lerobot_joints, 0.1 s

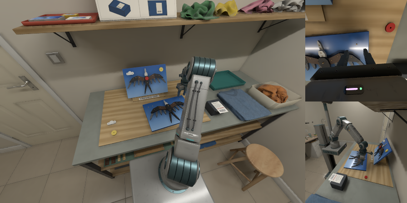R joints 31 44 3 83 -2 53 -31, 578 -283 922, -1 2 -100, 7 -100 -2, 45. Torso joints 532. Base. Head -14 47. Camera 1 130 1543, 66 -17 -73, -25 -97 0
{"j1.pos": 30.7, "j2.pos": 44.2, "j3.pos": 2.9, "j4.pos": 83.3, "j5.pos": -1.8, "j6.pos": 53.3, "j7.pos": -31.5, "grip.pos": 41, "t1.pos": 532.2, "forward.pos": 0.0, "left.pos": 0.0, "turn_left.pos": 0.0, "pan.pos": -14.5, "tilt.pos": 47.1}

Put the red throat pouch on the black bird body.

{"j1.pos": 33.2, "j2.pos": 52.7, "j3.pos": 2.5, "j4.pos": 68.3, "j5.pos": -2.0, "j6.pos": 59.2, "j7.pos": -34.1, "grip.pos": 41, "t1.pos": 532.2, "forward.pos": 0.0, "left.pos": 0.0, "turn_left.pos": 0.0, "pan.pos": -14.4, "tilt.pos": 47.1}
